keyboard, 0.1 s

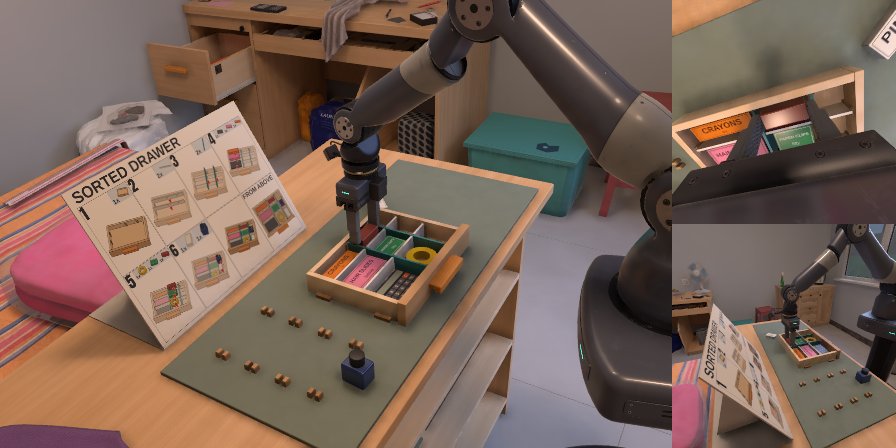R 8 683 1062, 0 100 -1, 54 1 84, 60. Base. Camera 741, -4 53 85, 100 7 0

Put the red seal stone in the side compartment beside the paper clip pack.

> x5
